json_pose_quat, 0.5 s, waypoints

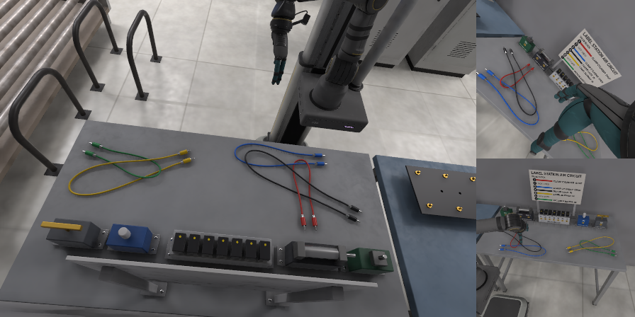R 245 -295 308, 0 0 -100, 100 0 0, 81, tips 13 -9 104, 20 87 105, 5 88 105. Base. Camera 906 -431 825, -52 6 -85, -7 99 11
{"arm": {"position": [0.245, -0.295, 0.308], "rotation": [0.000, 0.708, 0.706, 0.001], "gripper": 0.081, "thumb": [0.013, -0.009, 0.104], "index": [0.020, 0.087, 0.105], "middle": [0.005, 0.088, 0.105]}, "base": [0.000, 0.000, 0.000]}

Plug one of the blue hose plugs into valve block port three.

{"arm": {"position": [0.255, -0.270, 0.286], "rotation": [0.003, 0.807, 0.591, -0.005], "gripper": 0.038, "thumb": [0.013, 0.014, 0.105], "index": [0.020, 0.061, 0.105], "middle": [0.005, 0.064, 0.105]}}
